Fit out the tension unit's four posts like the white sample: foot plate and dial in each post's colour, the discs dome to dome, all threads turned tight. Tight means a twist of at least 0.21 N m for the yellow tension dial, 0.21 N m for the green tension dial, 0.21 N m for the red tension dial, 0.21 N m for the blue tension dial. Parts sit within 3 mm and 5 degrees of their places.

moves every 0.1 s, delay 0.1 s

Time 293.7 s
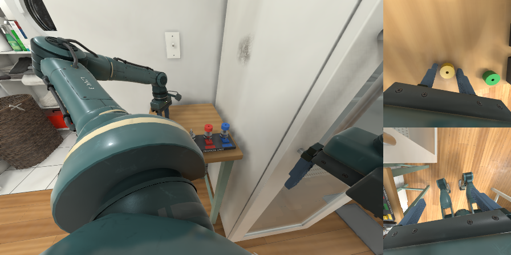C536 R555557272501600500542500409110e597514213 L466595394499600500463499407046e428514334 E565536

hold
L500500500500500500492
hold
L500500500500500500492
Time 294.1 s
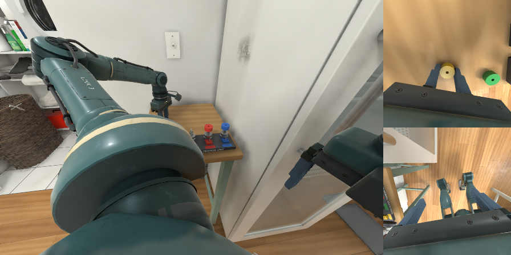C536 R555557272501600500542500409110e597514213 L466595394499600500463499407031e428514334 E565536

hold
hold
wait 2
L501490498
L502479494500498500500
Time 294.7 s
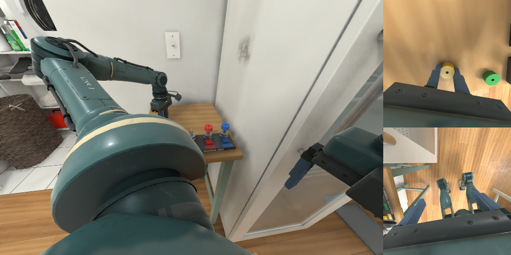C536 R555557272501600500542500409110e597514213 L466595394499600500463499407030e428514334 E565536

L506472484500486500500
L511472473500472500500
L514475468500461500500
L514479468500456500500
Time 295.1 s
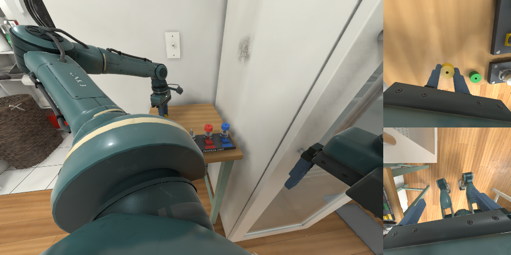C536 R555557272501600500542499409110e597514213 L469585388499600500482500402030e427509329 E565536

L513484469499453499500
L513486470499452499500e494494484
L513486469499451500500e485511488
L513487467499452500500e480521490
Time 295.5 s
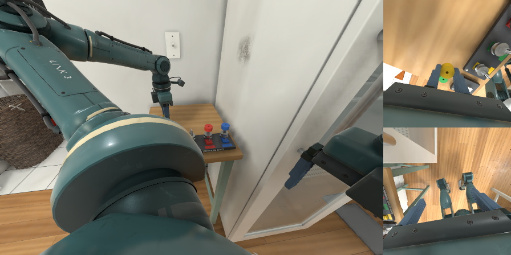C536 R555557272500600500542499409110e597514213 L474577375500600500546500411030e427501320 E565536

L515488463499455500500e481523492
L517490460500461500500e483526496
L515497464500476500500e487524500
L511502473499491500500e491520503
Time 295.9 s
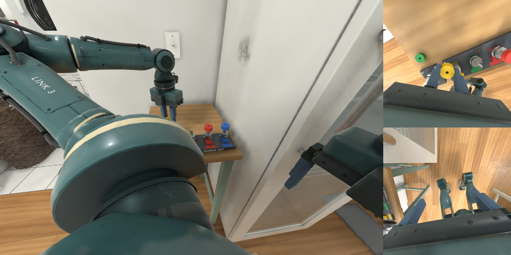C536 R555557272500600500542500409110e597514213 L481572359500600500590501456030e419510317 E565536

L506503485e496512503
hold
hold
hold
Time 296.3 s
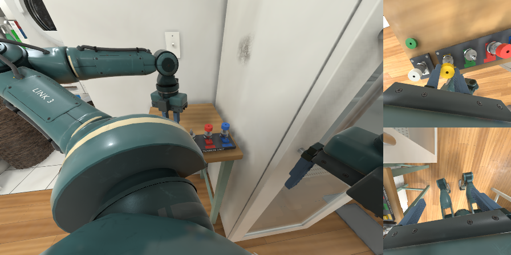C536 R555557272500600500542500409110e597514213 L484573352500600500593500463030e417515318 E565536

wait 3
L501502500
L502504499
L502505499
L501505500
